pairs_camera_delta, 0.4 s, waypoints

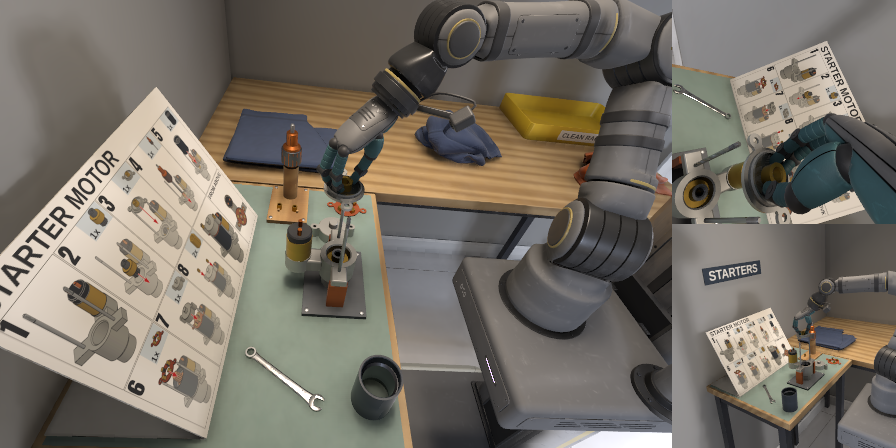R 14 -61 491, -17 64 75, -85 29 -45, 14, tips 11 26 104, 19 52 105, 5 53 105. Base. Camera 516, 12 -73 -68

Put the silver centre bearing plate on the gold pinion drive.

position x=+7 y=+8 z=+4 rotation rx=+0.1 ry=+0.3 rz=+0.1 grip=-14 thumb thumb_x=+3 thumb_y=+12 thumb_z=-3 index index_x=-1 index_y=-5 index_z=-2 middle middle_x=+0 middle_y=-6 middle_z=-2 | base forward=+0 left=+0 turn_left=+0.0
